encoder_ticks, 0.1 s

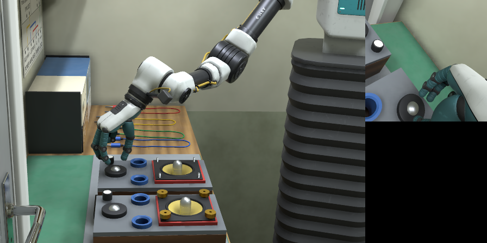R joints 30 27 61 0 -64 40, 549 -538 148, 1 -1 -100, 67 -74 2, 30, tips 15 24 124, 23 69 126, 6 69 125, -10 40 66, -21 38 59. Torso joints 452. Base. Camera 1743 -95 697, -92 -21 -34, -24 97 4
2391,2357,2746,2046,1325,2501,30,15,24,124,23,69,126,6,69,125,-10,40,66,-21,38,59,452,0,0,2048

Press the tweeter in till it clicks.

2400,2342,2706,2027,1359,2509,30,15,24,124,23,69,126,6,69,125,-10,40,65,-21,38,59,452,0,0,2048
